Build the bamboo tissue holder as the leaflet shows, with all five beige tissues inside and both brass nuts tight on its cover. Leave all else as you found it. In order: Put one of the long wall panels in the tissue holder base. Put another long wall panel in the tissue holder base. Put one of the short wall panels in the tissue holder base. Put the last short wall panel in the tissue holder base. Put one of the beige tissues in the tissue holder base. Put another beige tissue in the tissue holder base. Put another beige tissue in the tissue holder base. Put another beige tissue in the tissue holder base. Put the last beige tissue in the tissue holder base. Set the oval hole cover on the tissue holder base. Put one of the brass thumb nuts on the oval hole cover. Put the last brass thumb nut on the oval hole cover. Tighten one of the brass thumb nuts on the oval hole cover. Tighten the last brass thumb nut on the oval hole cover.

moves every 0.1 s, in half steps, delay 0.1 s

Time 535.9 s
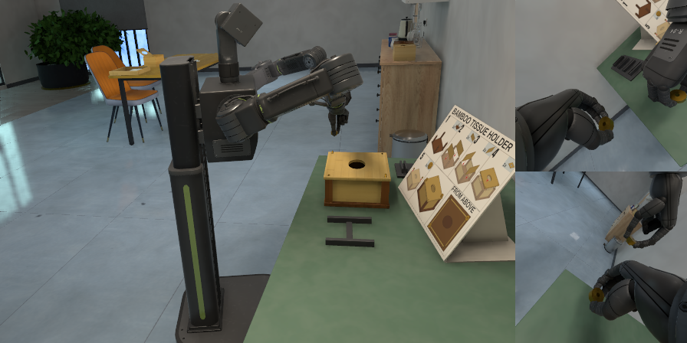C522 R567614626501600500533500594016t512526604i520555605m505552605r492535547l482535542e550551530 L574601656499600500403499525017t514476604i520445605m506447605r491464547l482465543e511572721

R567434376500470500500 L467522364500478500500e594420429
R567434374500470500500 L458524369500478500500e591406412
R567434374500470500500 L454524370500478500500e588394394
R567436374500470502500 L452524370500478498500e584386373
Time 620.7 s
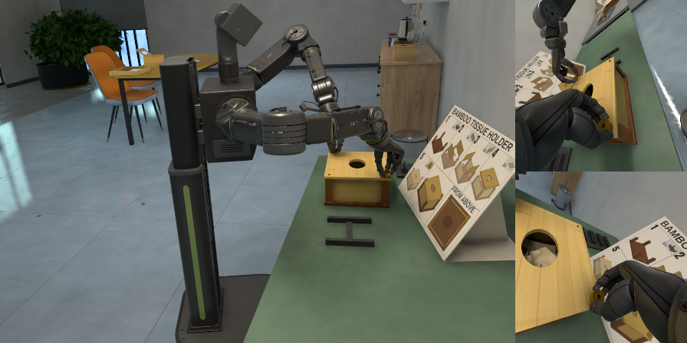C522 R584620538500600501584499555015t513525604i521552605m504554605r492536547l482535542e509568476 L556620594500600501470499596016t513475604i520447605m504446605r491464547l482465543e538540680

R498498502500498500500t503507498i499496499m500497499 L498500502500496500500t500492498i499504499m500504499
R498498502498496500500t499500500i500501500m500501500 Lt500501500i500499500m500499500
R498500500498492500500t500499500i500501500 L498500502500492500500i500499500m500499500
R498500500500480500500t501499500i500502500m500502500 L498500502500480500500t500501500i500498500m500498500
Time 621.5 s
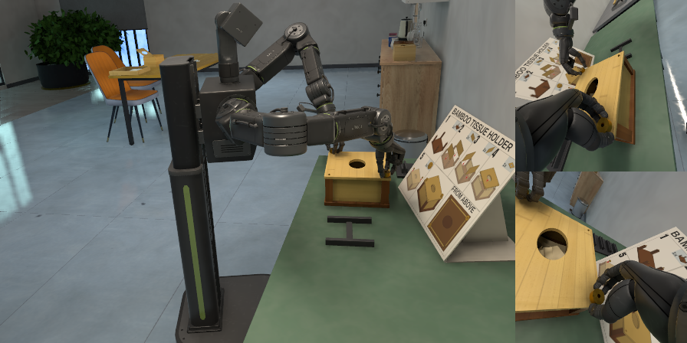C522 R584621537500600500565500576028t512519604i521559605m504560605r492536547l482535543e510569476 L556621594499600502444498583028t513481605i520441605m504440605r491464548l482465543e538539678

R500498502500398498500t500503500i498496500m501497500r500498508l501498507 L498496500497398495500t500495500i500504500m501504500r500502507l501502507e519502449
R500496502502410498500t500505500i499495500m501492500 L498496500497408495500i500505500m501508500
R500496502502426498500i499494500m500495500l500500504e546498524 L498496500499426496500i500505500m500505500l500500504
R499496504502452498500t500504500i500494500m500495500 L498498500498452498500t500495500i500506500m500505500
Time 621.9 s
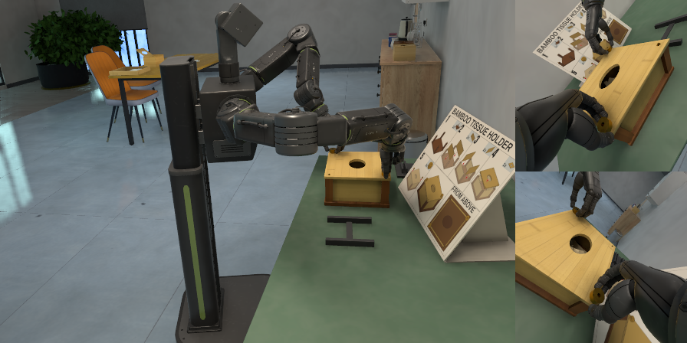C522 R585621537500600500521500598023t512522604i520558606m505556605r492534555l482533550e517570479 L556620594500600501411500546021t513477605i520443605m506443606r492466555l482468550e541539670

Ri500499500m500500499 L498498502t500499500i500501500m500502500
Rt500503501m500501500 Lt501490497i499505498m500506497r500500499l500500499
Rt500502500i499495499m500498500 Lt502480493i498508497m499511495r500500498l500500498
Rt501512496i499489497m500492497r500500498l500500498 Lt503475490i498512496m499514494r500500497l501500498
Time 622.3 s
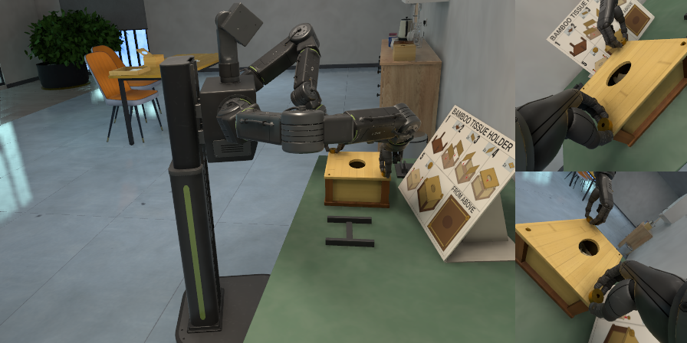C522 R585620537500600501510499599020t512524605i520557606m505556605r492534555l482533550e519569481 L556620594500600500407500536018t513475604i520445605m505444605r492466554l482467549e541538668

Rt502521492i498485496m499487495 Ll501500498
R498498502500502500500t503524490i498484495m499487494r500500497l501500498 L498498502500502500500t503476490i498513496m500514494r500500498l501499498
R496498501500516500500t503524490l501500498 L498498502500516500500r500500498l501500498
R498498502500532500500t503524490r500500498 L498498502500532500500r500500498l500500498
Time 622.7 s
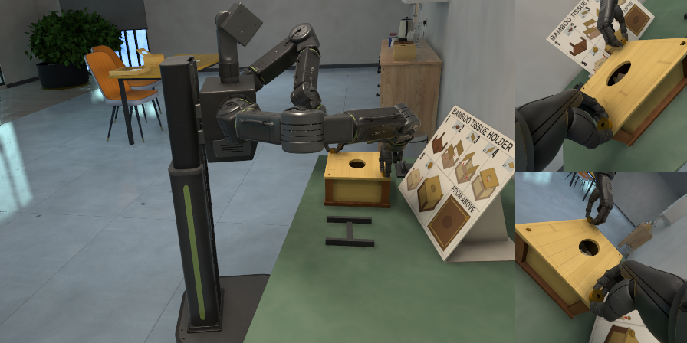C522 R585621538500600501511499599016t512525604i520554606m504553604r492534553l482533548e519569481 L556621594500600500407500537016t513474604i520446605m505444605r492466552l483467547e541538668

R498498502500546500500t503521492i498486495m501490496r500500498l500500498 L497498504500546500500
R498498502500552500500t503516494i498489496m501492497r500500498l500500498 L497498504500552500500t502476490r500500498l500500498
R498498502500554500500r500500498 L498498502500554500500e489504539
R498498502500556500500t505518494i497489497m499491497r500500498l500500498 L498498502500556500500
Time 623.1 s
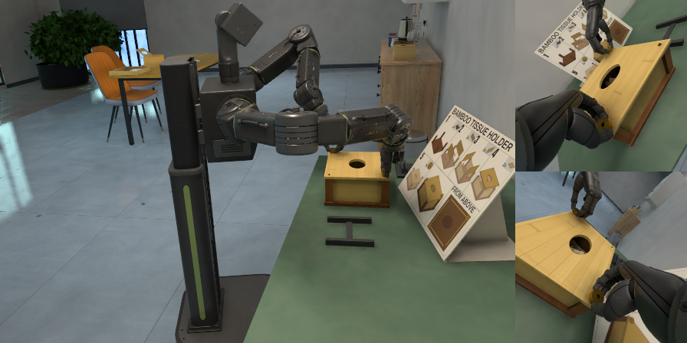C522 R585621538500600500533500594016t510525604i521553605m506553605r492533550l482533546e516569479 L556621594500600501418500557016t514474604i520446605m506445605r492467550l482467545e541540673

R498496500500556500500t507521492i497488496m499489496r500501498 L498498502500556500500t500477490r500499499l500499499
R498496500500556498500t509524491i497487496m499488495l500501498e477490492 L498498502500556500500t500480492i499510496m499512495r500499499
R498496502500556498500m499487494 L498498502500556500500t500478491i499512496m499513495r500499499l500499499
R498496502500554498500t511524491i497487495r499501499 L498498502500554500500t500477490m499514494r500499499l500499499
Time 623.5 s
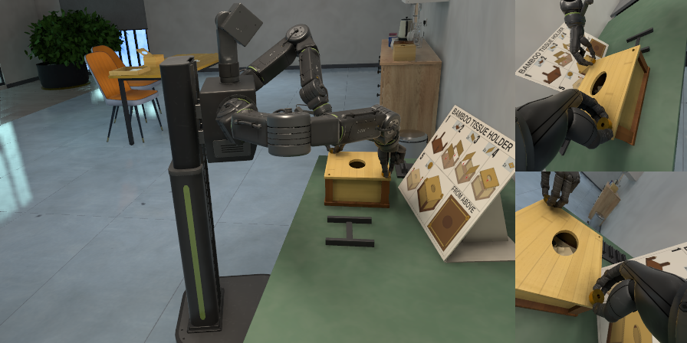C522 R584621538500600500559500580014t507526603i521552605m506554605r492534548l482534544e511569477 L556621594500600501439499579016t514474604i520446605m505445605r492466548l482466544e539540678

R498496500500544500500t513523491l500501499 L498498502498544500500e488482498
R498496500500534500500t515521492i497489496 L500498502498532500500l500499499
R498496502500526500500t516520493m500489495r500501499e498504498 L498498502498524500500e498496500
R498496502500522498500t517518493i497489496m500491496 L498498502500520500500r499499499e503508507
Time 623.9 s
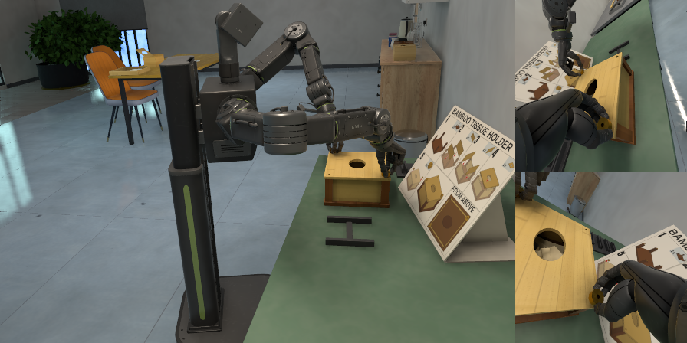C522 R584621537500600501576500565013t505527603i521552605m505552605r491535548l482535543e509568476 L556621594500600501459499591016t513474604i520447605m505445605r492465548l482465543e537537678

R498498502500498500500t517517494m500492497e502500500 L498500502500498500500
hold
hold
hold
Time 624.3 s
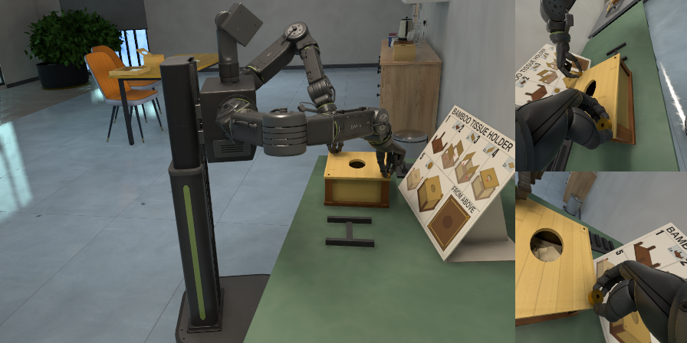C522 R584621537500600501577499564014t506526603i521553605m505552605r492536547l482535543e509568476 L556621594500600501460499592016t513474604i520447605m505445605r491464547l482465542e537538678

hold
L498498502500498500500t500479492i498509497m500512495
Rt515516495m500493497 L498498502500496500500t500491497i499504499m500505498
Rt515515495i497489496 Lt500501500i500499500m500499500
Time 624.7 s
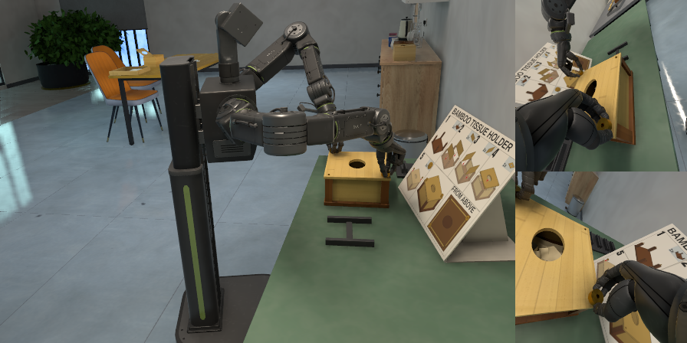C522 R584621537500600501576499565014t506526603i521553605m505552605r492536547l482535543e509568476 L556621594500600501459499591016t513474604i520447605m505445605r491464547l482465542e537538678

Rt514514496i497490497m499494498 L497500504500492500500
L497500504500480500500t500501500i500498500m500498500
L495500503500464500500t500502500i500498500m500498500
L496500501500440498500t500505500i500496500m500496500
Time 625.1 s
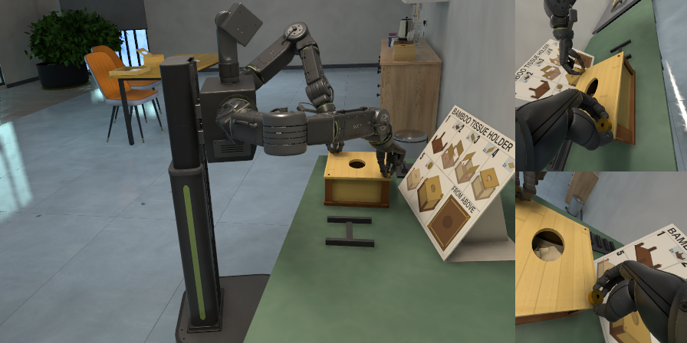C522 R584621537500600501576500565014t506526603i521553606m504552605r492536547l482535543e509568476 L556621594500600501453499588021t513476604i521445605m505442605r491464547l482465542e537538679

L498498502498418498500t500506500i500493500m500495500r500502502l500501501e519512475
L500496500498402498500i499493500m500495499r500502505l500502504
L498496500498398498500t500497500i499502500m501503499r501501508l501502507e518492432
L498496500498408498500i500506500m500509500l501501506
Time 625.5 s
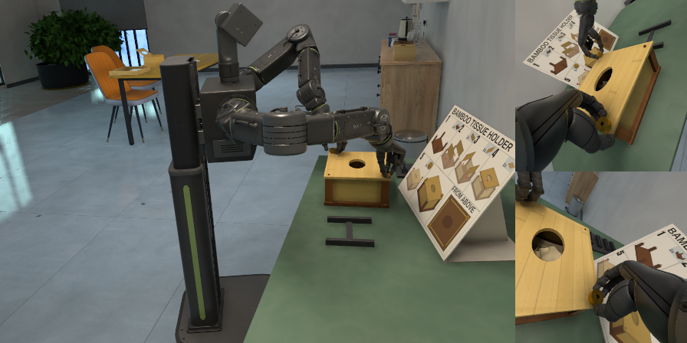C522 R584621537500600501576500565014t506526603i521553606m504551605r492536547l482535543e509568476 L556621594499600501421499561032t513482604i520438605m505437605r491466550l481466545e539540676

L498496500499426496500i500510500m500511500r500500504
L498496502498452498500t500496500i500504500m500504500
Li499500500m500499499
Lt500497501i500498500
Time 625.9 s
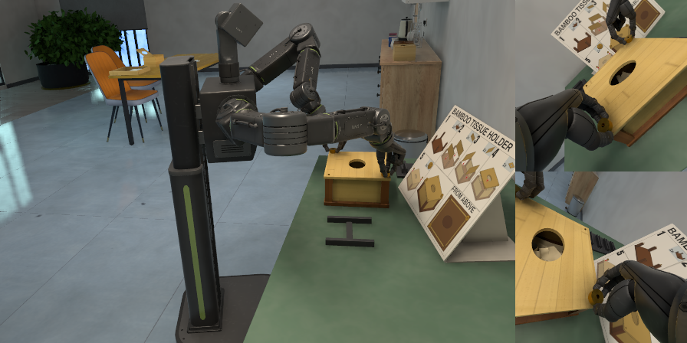C522 R584621537500600501576500565014t506526603i521553606m504551605r492536547l482535543e509568476 L556620594500600500404500527020t513477604i520445606m505443606r492466555l482467550e541538666

Li500499500
Lt500496499i500504499m500504499
Lt501487495i499510497m500509497r500500498l500500498
L498500502502502498500t502483494i498511497m500511497
L498500502500516500500r500500497l501500498
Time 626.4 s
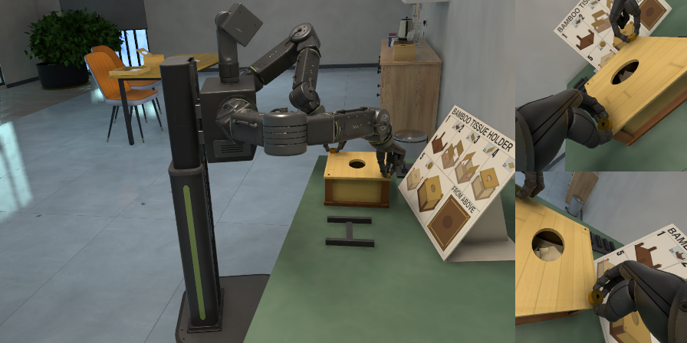C522 R584621537500600501576500565014t506526603i521553606m504551605r492536547l482535543e509568476 L556620594500600500403500525018t513474604i521445605m505443605r492466554l482467549e542538665

L498498502500532500500i498510497l501500498
L497498504500546500500t502484494r500500498e495506542
L497498504500552500500t501484494r500500498l500500498
L498498502500556500500t500482493r500500498l500500498
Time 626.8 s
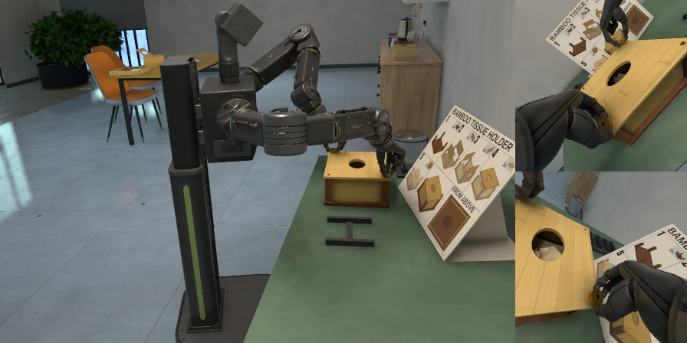C522 R584621537500600501576500565014t506526603i521553606m504551605r492536547l482535543e509568476 L556620594500600501410500544017t514474604i520445605m506444605r492466551l482467546e541539670

L498498502500556500500i499510497m499510496r500500498
L498498502500556500500t500484495m499509497r500500498l500499498e489504539
L498498502500556500500i499509498r500499498
L498498502498556500500t500484494
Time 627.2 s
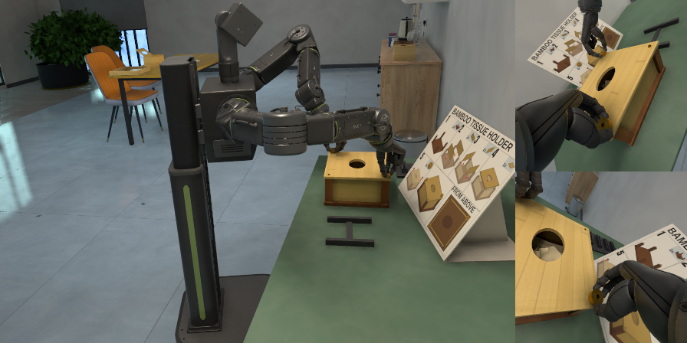C522 R584621537500600501576500565014t506526603i521553606m504551605r492536547l482535543e509568476 L556620594500600501425499566016t514474604i520446605m505444605r492467549l482466544e540540675

L497498504498554500500
L497498504500554500500
L498498502500552500500t499484494r500499499l500499499e486480500
L498498502500540500500
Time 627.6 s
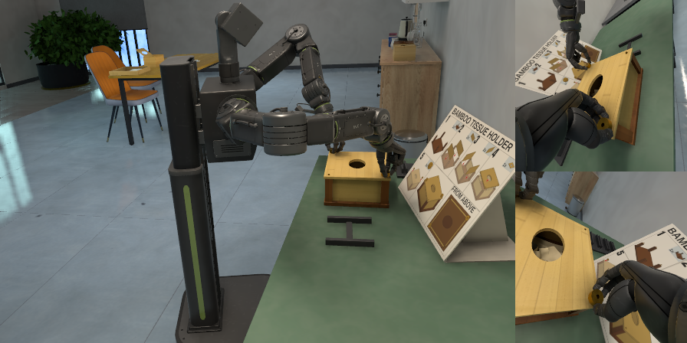C522 R584621537500600501576500565014t506526603i521553606m504551605r492536547l482535543e509568476 L556620594500600501447499585016t514473604i520446605m504444605r492466548l482466544e538539679

Lt499483494i498509497m501510496
Lt499484494i498508497m501509496r500499499
hold
Lm500508497
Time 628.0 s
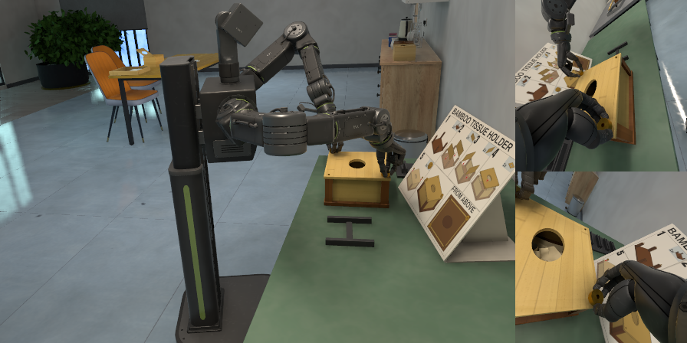C522 R584621537500600501576500565014t506526603i521553606m504551605r492536547l482535543e509568476 L556620594501600501459499591016t513474604i520446605m505444605r492464547l482465543e537537678

Lt499481493i499509497m500509496
Lt499485495i499507498m500508497
L498498502500498500500t500495498i500502499m500503499
L498498502500496500500t500501500i500499500m500499500
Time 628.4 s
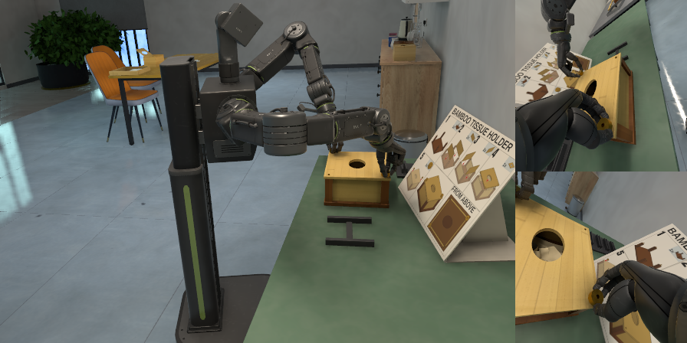C522 R584621537500600501576500565014t506526603i521553606m504551605r492536547l482535543e509568476 L556620594501600501459499591016t513474604i520446605m505444605r492464547l482465543e536537678

Lt500501500i500499500
L498498502500492500500t500501500i499498500m500498500
L498500502500480500500t500502500i499497500m500498500
L498500502500464500500t500506500i500494500m500495500r500501501l500500501
